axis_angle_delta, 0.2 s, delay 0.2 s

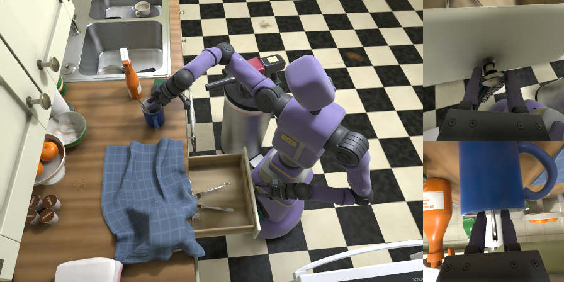R 353 -491 291, 50 -52 -70, 72 69 0, 20. L 264 -24 31, 40 -80 -44, -89 -45 0, 32. Camera 740 97 1155, -41 -31 -86, -64 77 2

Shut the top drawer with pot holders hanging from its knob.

right position: -0.1 0.1 0.3
left position: 0.0 0.0 0.0; rotation: 0.91 -0.10 0.40 0.1; gripper: 0.0
